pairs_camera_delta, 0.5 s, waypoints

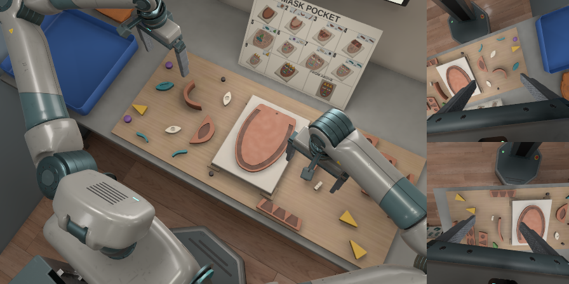R 258 78 1045, 8 39 92, -75 -58 31, 128. L -131 -234 1121, 8 39 92, -75 -58 31, 128. Base. Camera 1264, -8 -39 -92

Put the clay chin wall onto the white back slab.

R: position x=+0 y=+0 z=+0 rotation rx=-0.1 ry=+0.0 rz=+0.0 | L: position x=+0 y=+0 z=+0 rotation rx=+0.0 ry=+0.0 rz=-0.1 | base forward=+15 left=-69 turn_left=+10.3
